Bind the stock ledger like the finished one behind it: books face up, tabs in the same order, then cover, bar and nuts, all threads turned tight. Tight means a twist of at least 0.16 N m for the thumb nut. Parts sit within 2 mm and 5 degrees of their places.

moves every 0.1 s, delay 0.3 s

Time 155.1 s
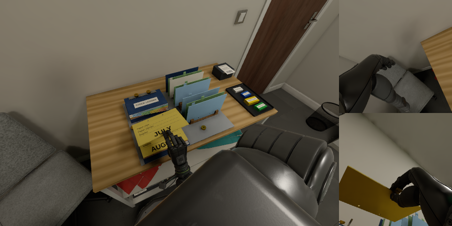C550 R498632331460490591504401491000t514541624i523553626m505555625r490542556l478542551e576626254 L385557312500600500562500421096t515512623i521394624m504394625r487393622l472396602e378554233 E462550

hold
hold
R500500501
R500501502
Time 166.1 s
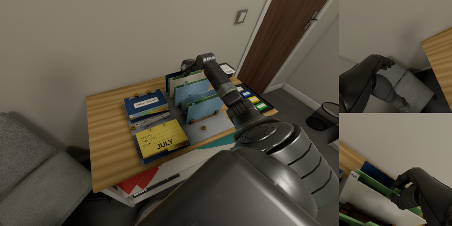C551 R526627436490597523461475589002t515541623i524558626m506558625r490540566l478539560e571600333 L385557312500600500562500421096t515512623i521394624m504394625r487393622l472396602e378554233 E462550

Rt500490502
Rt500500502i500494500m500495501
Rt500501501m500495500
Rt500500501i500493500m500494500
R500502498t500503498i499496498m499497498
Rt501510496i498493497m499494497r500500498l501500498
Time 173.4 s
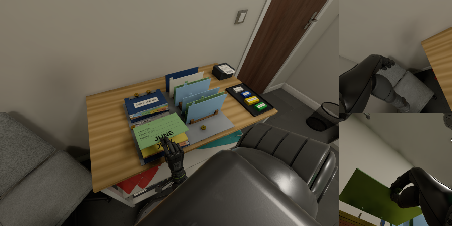C550 R496639328462481590509402483000t515542623i524554626m506555626r490543556l478542551e570629261 L385557312500600500562500421096t515512623i521394624m504394625r487393622l472396602e378554233 E462550

R501508500
R500506499
R499505499
R499504499i497488495
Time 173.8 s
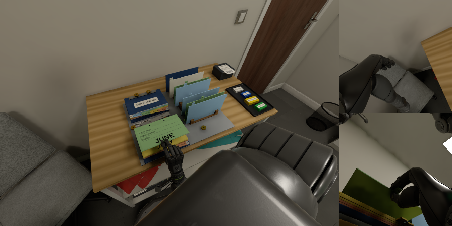C550 R496644328464475590512403478000t515542623i524554626m506555626r490543556l478542551e565632266 L385557312500600500562500421096t515512623i521394624m504394625r487393622l472396602e378554233 E462550

R501504500
R502504501
R502504501
R500504500
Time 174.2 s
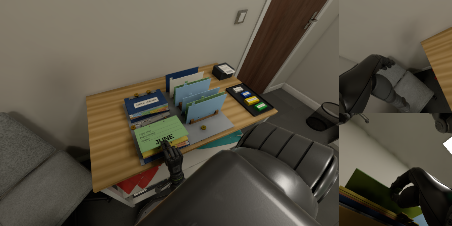C550 R496646327464475590512403478000t515542623i524554626m506555626r490543556l478542551e563632266 L385557312500600500562500421096t515512623i521394624m504394625r487393622l472396602e378554233 E462550

R500505500498500499500
R499506500496500498500
R500506501494500498500
R500505500493500497500
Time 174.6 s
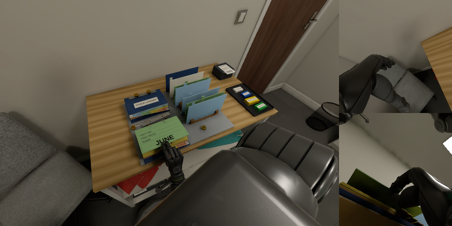C550 R496648327464475590512403478000t515542623i525554626m506555626r490543556l478542551e562632266 L385557312500600500562500421096t515512623i521394624m504394625r487393622l472396602e378554233 E462550

R501503500492500496500
R501500500491500496500
R501498500489500495500e519493493
R500497500487500494500
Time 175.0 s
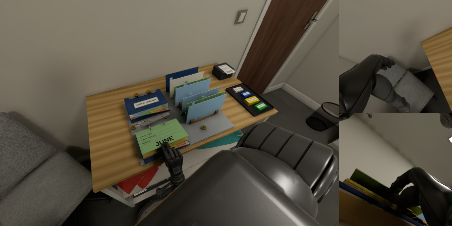C550 R496651328463484591509401486000t515542623i525554626m506555626r490543556l478542551e563632265 L385557312500600500562500421096t515512623i521394624m504394625r487393622l472396602e378554233 E462550

R500498499488500495500
R501499500490500496500
R501499500494500497500
hold
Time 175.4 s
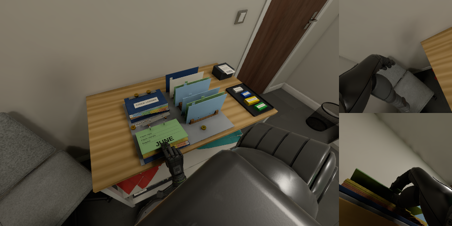C550 R496651328462503593501400504000t515541623i525554626m506554625r490543556l478542551e572629260 L385557312500600500562500421096t515512623i521394624m504394625r487393622l472396602e378554233 E462550

hold
hold
R500499500t502509497i498494498m500495498
R500498500t499500500i500499500m500499500
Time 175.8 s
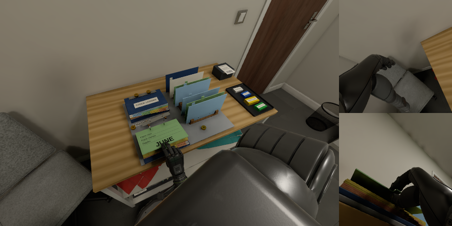C550 R496651328462509592498400509000t515541624i525553626m506554625r490543556l478542551e574627258 L385557312500600500562500421096t515512623i521394624m504394625r487393622l472396602e378554233 E462550

Rt500499500i500501500m500501500
Rt500499500i500502500m500502500
R501499499t500499500i500503500m500503500
R502498497
R503498493t500499500
R504499490t501499499
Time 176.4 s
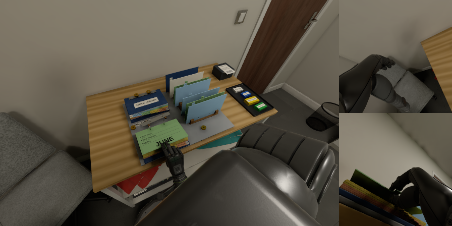C550 R496651328462509592498400509002t515538624i524555626m506556626r490543556l478542551e574627258 L385557312500600500562500421096t515512623i521394624m504394625r487393622l472396602e378554233 E462550

R506499487
R507499486
R507498485
R506497486
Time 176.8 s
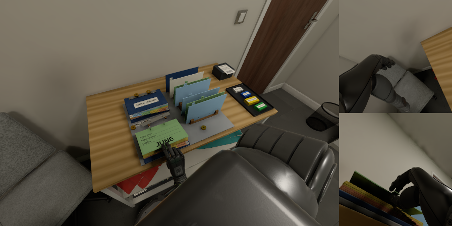C550 R497651325462509592498400509006t515537624i525557626m506558626r490543556l478542551e575626256 L385557312500600500562500421096t515512623i521394624m504394625r487393622l472396602e378554233 E462550

R505490487t500501500e509494494
R504483492i500502499r500498502l500499502e512493496
R499478507t500500501i499501500r500498504
R494478524499499499500i499501500r500498507l501498505
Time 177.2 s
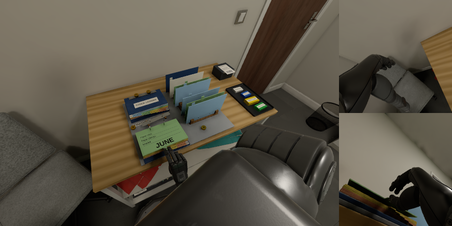C550 R500650319462509592498400509006t515536623i525557626m506558626r490543556l478542551e577625253 L385557312500600500562500421096t515512623i521394624m504394625r487393622l472396602e378554233 E462550

R490474538t500499501l502497504
R489471545499498499500r500500502l501499505
R490468549498498498500r500500502l500500504
R491468550498497497500r500500502l500500502
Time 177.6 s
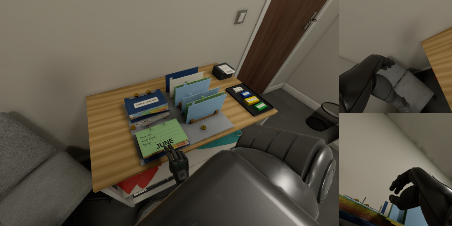C550 R499642323462510592498400510007t515536624i524558626m506558626r490541562l478540555e581623255 L385557312500600500562500421096t515512623i521394624m504394625r487393622l472396602e378554234 E462550

R494468552498497497500r500500502l500500501e503502528
R496469552498497497500r500500502e502502529
R499469553497497497500e502500530
R502470553496496496500
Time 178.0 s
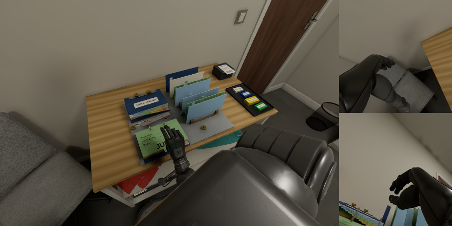C550 R495630342459513590494401512007t515536625i524558626m506558626r490541565l478539559e582624264 L385557312500600500562500421096t515512623i521394624m504394625r487393622l472396602e378554233 E462550

R507471553496496495500
R511472554495496494500
R517475553495496494500
R522477552494495493500
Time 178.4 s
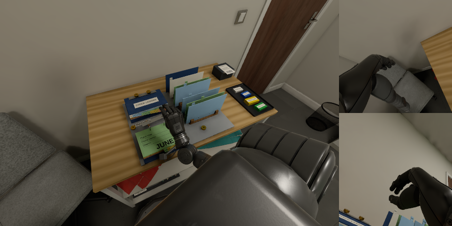C550 R495618363456519588489402515007t515536625i524558626m506558626r490540566l478539559e584624276 L385557312500600500562500421096t515512623i521394624m504394625r487393622l472396602e378555233 E462550

R530481550492495491500
R536483547491495490500e521479526
R543488540489496489500e521480518
R548492533488496487500e511490508
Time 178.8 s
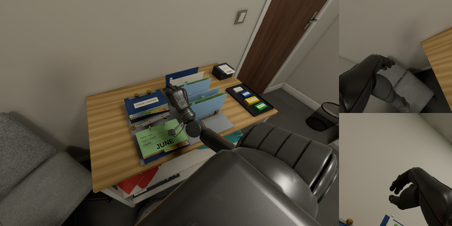C550 R500610381453528584481404521007t515536625i524558626m506558626r490540566l478539559e586621284 L385557312500600500562500421096t515512623i521394624m504394625r487393622l472396602e378555233 E462550

R550498522487497487500e504498498
R552503515485500486500
R547507505484501486500
R542508499483503487500
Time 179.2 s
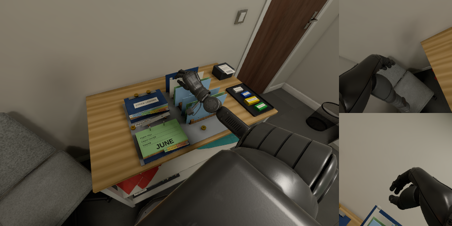C551 R518605398453548574463413533007t515536625i524558626m506558626r490540566l478539559e593614292 L385557312500600500562500421096t515512623i521394624m504394625r487393622l472396602e378554233 E462550

R535509492483505489500
R530508488483507490500
R524508485483508491500
R520507484483509492500
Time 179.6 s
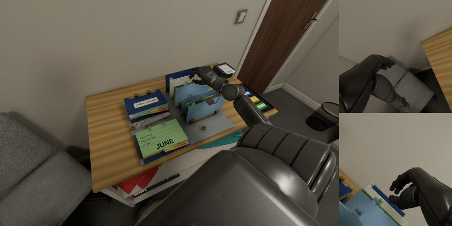C551 R537609400465571561450431552007t515536625i524558626m506558626r490540566l478539559e599609290 L385557312500600500562500421096t515512623i521394624m504394625r487393622l472396602e378554233 E462550

R515506482482509494500
R511505481483510495500
R508505482484510496500
R505504483485509497500
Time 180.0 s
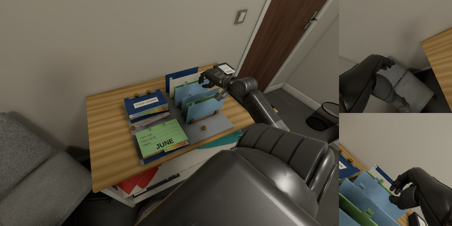C550 R546613395478585548449448569007t515536625i524558626m506558626r490540566l478539559e601607289 L385557312500600500562500421096t515512623i521394624m504394625r487393622l472396602e378554233 E462550

R502502486487507498500
R500500490491506499500
R500500494
R499499497498501500500
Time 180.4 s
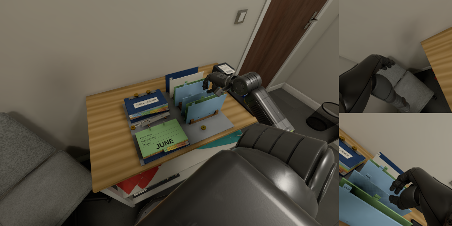C550 R550616387488595530457468584007t515536625i524558626m506558626r490540566l478539559e602606289 L385557312500600500562500421096t515512623i521394624m504394625r487393622l472396602e378554233 E462550

hold
hold
hold
hold
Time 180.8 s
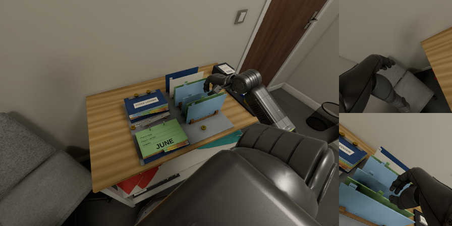C550 R551616384490597522462476589007t515536625i524558626m506558626r490540566l478539559e603605290 L385557312500600500562500421096t515512623i521394624m504394625r487393622l472396602e378554233 E462550

hold
R498499499
R498498498
hold
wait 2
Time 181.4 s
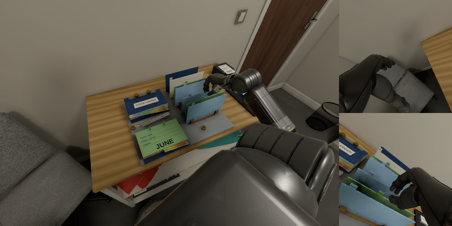C550 R550616384490597522461476589007t515536625i524558626m506558626r490540566l478539559e603605291 L385557312500600500562500421096t515512623i521394624m504394625r487393622l472396602e378554233 E462550

R500509499
R500517499
R500521499
R500516499
R500513499
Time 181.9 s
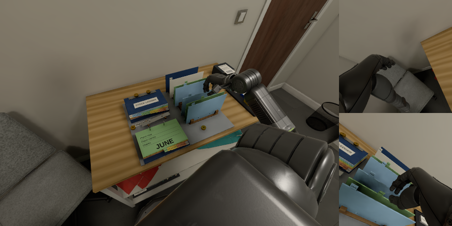C550 R550617384490597522461476589007t515536625i524558626m506558626r490540566l478539559e603605290 L385557312500600500562500421096t515512623i521394624m504394625r487393622l472396602e378554233 E462550

R500510499
R500509499
R500509499t499498500
hold
